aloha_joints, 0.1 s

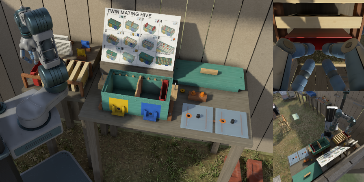R joints -18 -69 1 121 0 58 -89, 237 352 147, 0 0 -100, -100 8 0, 26, tips 0 -23 157, 22 0 157, 0 23 158, -23 0 158. Torso joints 575. Base. Camera -160 -1023 1223, 45 54 -70, 78 -62 2
[-0.306, -1.205, 0.018, 2.108, 0.003, 1.017, -1.555, 0.16, 0.000, -0.023, 0.157, 0.022, 0.000, 0.157, 0.000, 0.023, 0.158, -0.023, 0.000, 0.158, 0.575, 0.000, 0.000, 0.000]

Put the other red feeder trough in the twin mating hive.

[-0.303, -1.212, 0.059, 2.150, 0.003, 0.926, -1.542, 0.16, 0.000, -0.023, 0.157, 0.023, 0.000, 0.157, 0.000, 0.023, 0.157, -0.023, 0.000, 0.157, 0.575, 0.000, 0.000, 0.000]
